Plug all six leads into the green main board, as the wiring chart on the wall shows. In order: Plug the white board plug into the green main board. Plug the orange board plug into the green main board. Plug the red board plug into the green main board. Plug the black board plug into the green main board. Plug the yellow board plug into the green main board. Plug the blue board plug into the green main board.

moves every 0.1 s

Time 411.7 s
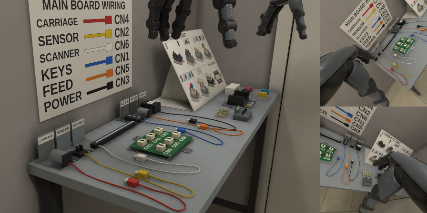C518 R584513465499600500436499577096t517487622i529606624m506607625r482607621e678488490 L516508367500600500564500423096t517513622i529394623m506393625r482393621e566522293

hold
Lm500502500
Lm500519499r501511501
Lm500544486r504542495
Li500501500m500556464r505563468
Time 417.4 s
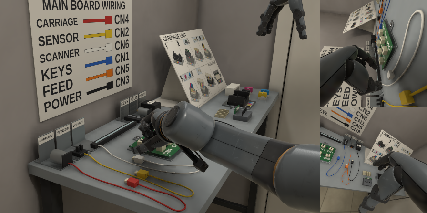C518 R584513465499600500436499577096t517487622i529606624m506607625r482607621e678488490 L493579424433564536471522407017t517477624i526431625m506456575r487460567e559536307

L499518499500501500500
L499517500
L500514500
L500509500
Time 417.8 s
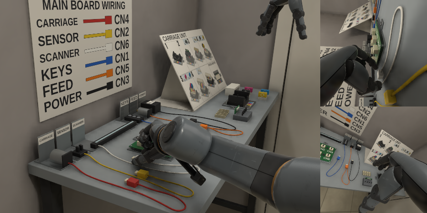C518 R584513465499600500436499577096t517487622i529606624m506607625r482607621e678488490 L493586424433564537470522407017t517477624i526431625m506456575r487460567e559539309

hold
L501501500
hold
L500500500
Lt500497500i500503500
L500501500t500495500i499505500
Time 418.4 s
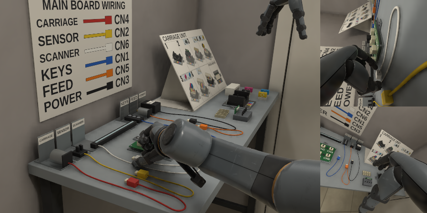C518 R584513465499600500436499577096t517487622i529606624m506607625r482607621e678488490 L493587424433564537470522407016t517477624i526431625m506456575r487460567e560540309

L501502501
Lt500496500i499505500
Lt500496500i499505500
L500500500t500496500i499505500
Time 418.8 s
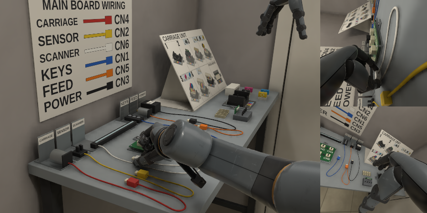C518 R584513465499600500436499577096t517487622i529606624m506607625r482607621e678488490 L493587424433564537470522407008t516471624i525437625m506456575r487460567e560541309

Lt500496500i499506500
Lt500495500
Lt501494499i499507498m500500499
Lt502483495i498517493m500500497r500500497
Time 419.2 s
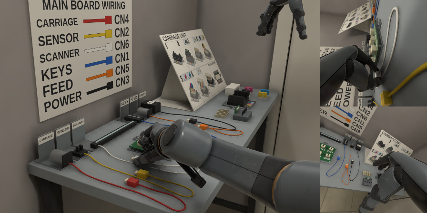C518 R584513465499600500436499577096t517487622i529606624m506607625r482607621e678488490 L493587424433564537470522407004t516469624i525441626m506456575r487460567e560540309

Lt504473490i498526488
Lt504472489i498527487m500500497r500500497
L500499500m500500497r500500497
L500493500m500500497r500500497
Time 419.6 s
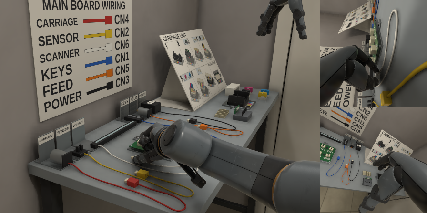C518 R584513465499600500436499577096t517487622i529606624m506607625r482607621e678488490 L493587424433564537470522407001t511467623i524443625m506456571r487460563e560540309

L501486501501498498500m500500497r500500497
L502480503503493491500m500500497r500500497
L503475506506487484500
L504473509508482479500m500500497r500499497
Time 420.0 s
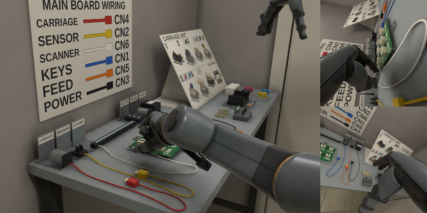C518 R584513465499600500436499577096t517487622i529606624m506607625r482607621e678488490 L494580425438571533483529406000t510466623i524443625m506456568r487460559e560541309

L506474511508479476500
L506477512509478475500m500500497
L507480513509478474500m500499498r500499499
L507483514509478474500
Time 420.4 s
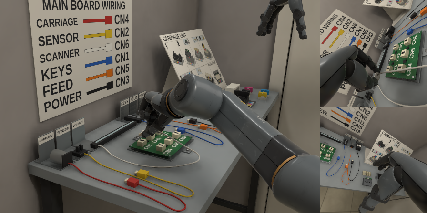C518 R584513465499600500436499577096t517487622i529606624m506607625r482607621e678488490 L498571430459587527526539412000t510466623i524443625m506456564r487458557e563552317

L507486514509478475500
L508489514509478475500
L509491514510478475500
L509493515510477475500
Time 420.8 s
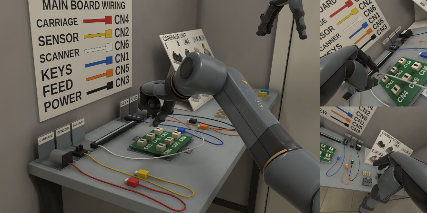C518 R584513465499600500436499577096t517487622i529606624m506607625r482607621e678488490 L502566436485594530566532432001t510466623i524443625m506455564r487458557e564560330

L510496515509478474500
L511498516509478474500
L511501517509478475500
L512505517509478475500
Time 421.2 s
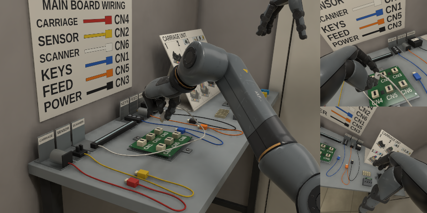C518 R584513465499600500436499577096t517487622i529606624m506607625r482607621e678488490 L508565443510590542592508461000t510466623i524443625m506455564r487458557e567566345

L512509517509479475500
L511515515508481478500
L509519512507484481500
L506519507504490489500
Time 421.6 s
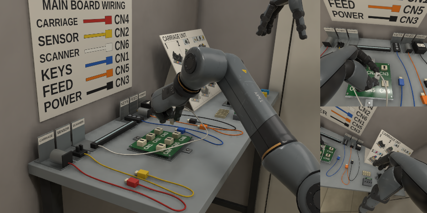C518 R584513465499600500436499577096t517487622i529606624m506607625r482607621e678488490 L513571450525578557597478488000t510466623i524443625m506455564r487458557e573570355

L503515503501496496500
L501509501500499499500
hold
L500500500
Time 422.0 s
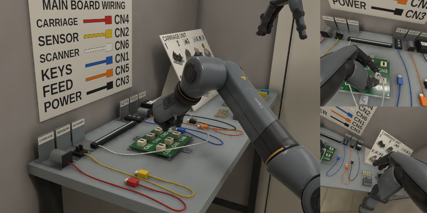C518 R584513465499600500436499577096t517487622i529606624m506607625r482607621e678488490 L514575451526577559596474491000t510466623i524443625m506455564r487458557e575571355

hold
hold
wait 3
L501500502500499499500
L501501504500498499500
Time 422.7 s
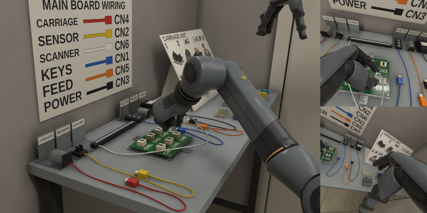C518 R584513465499600500436499577096t517487622i529606624m506607625r482607621e678488490 L514575452526577559596473492000t510466623i524443625m506455564r487458557e575571356

L502502505500498499500t511475490r500499500
L502502505500497499500
L502502505500497499500
L503502505500498499500
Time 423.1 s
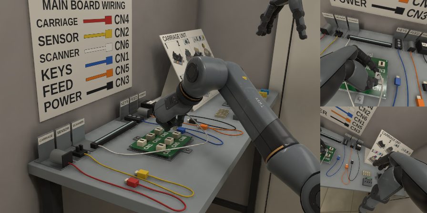C518 R584513465499600500436499577096t517487622i529606624m506607625r482607621e678488490 L515576454525576560596472496001t511466623i524443625m506455564r486457557e576571358

L503502505500498499500
L503502505500497499500
L503503504
L502503503
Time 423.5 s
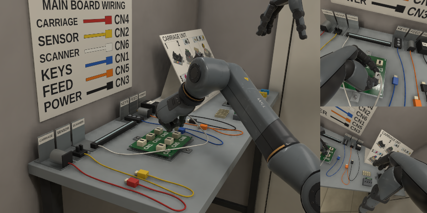C518 R584513465499600500436499577096t517487622i529606624m506607625r482607621e678488490 L516577456524576560596471498001t511466623i524443625m506455564r486457557e577572359

L501504503
L500505502
L500505502
L500506501
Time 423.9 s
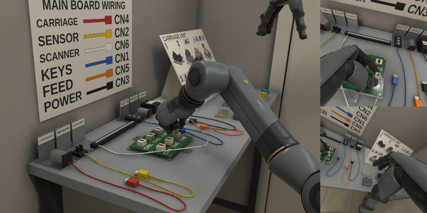C518 R584513465499600500436499577096t517487622i529606624m506607625r482607621e678488490 L516579457524576560596471498001t511466623i524443625m506455564r486457557e577572360

L500506501
L501506500
L501507500
L501509501
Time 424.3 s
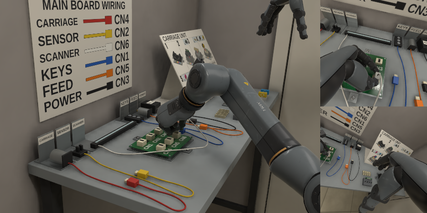C518 R584513465499600501436499577096t517487622i529606624m506607625r482607621e678488490 L516580457524576561596471498001t511467623i524443625m506455564r486457557e578572359

L501511501
L501513501
L501514502
L501515502
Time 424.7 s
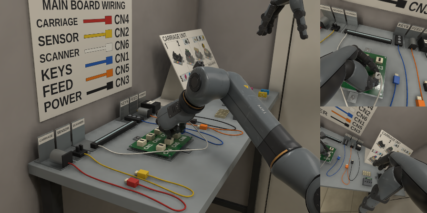C518 R584513465499600501436499577096t517487622i529606624m506607625r482607621e678488490 L516582457524576561596472498001t512467623i524444625m506455564r486457557e578573359

L501514502
L501516502498500499500
L501518502t508473490
L499502502499500499500
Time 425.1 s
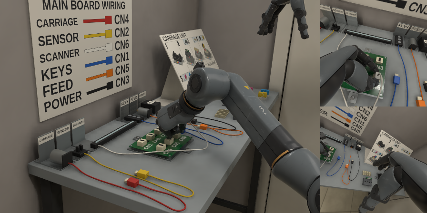C518 R585513465499600501436499577096t517487622i529606624m506607625r482607621e678488490 L516582457523575561596472498001t512467623i524444625m506455564r486457557e579573359

hold
L500503502
hold
hold
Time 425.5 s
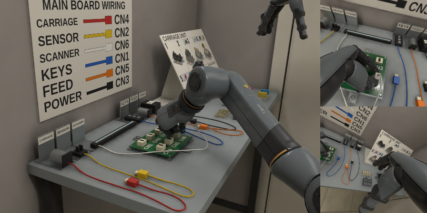C518 R584513465499600501436499577096t517487622i529606624m506607625r482607621e678488490 L516582457524576561596471498001t510468623i524445625m506455564r486457557e578573359

hold
L501500501499500500500
L501498501
L501498501
R500500500
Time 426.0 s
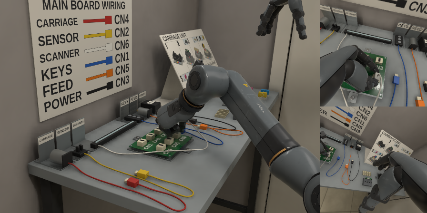C518 R584513465499600500436499577096t517487622i529606624m506607625r482607621e678488490 L516581457524576560596471499001t510467623i524444625m506455564r486457557e578573360

hold
hold
L500499500t508480493i498519491
L500500500t503493499i500507498
Lt500501500i500499500
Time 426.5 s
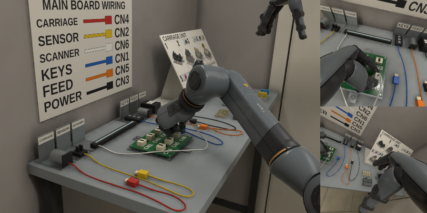C518 R584513465499600500436499577096t517487622i529606624m506607625r482607621e678488490 L516581457524576560596471499002t510467623i524444625m506455564r486457557e578573360

L500499500t500501500i500499500
L500494498t500502500i500499500
L499486496499501500500t501502500i500498500
L498475495498504504500t502505500i501494499m500500502r500501501
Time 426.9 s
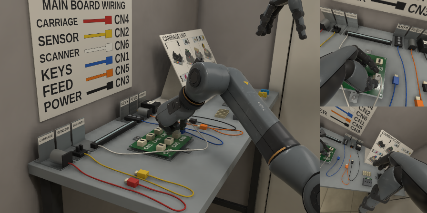C518 R584513465499600500436499577096t517487622i529606624m506607625r482607621e678488490 L516578456524576560596471498005t510470623i525441625m506455564r486457557e577572360

L499466495496508509500t504509500i501489499m500501505r500501505
L503463498493513515500t505506501i501490500m500502507
L506465503490517519500m500501507r500501505
L509469507489519522500t503501500m500500506r500501505
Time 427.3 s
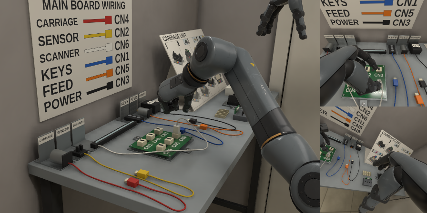C518 R584513465499600500436499577096t517487622i529606624m506607625r482607621e678488490 L516564455517586549598491483017t515477624i526430625m506457571r487458562e570568359

L513474511489520523500t502500500r500501504
L516481515490521523500r500501503e482486495
L518486518490521523500m500500501
L519492518489521523500
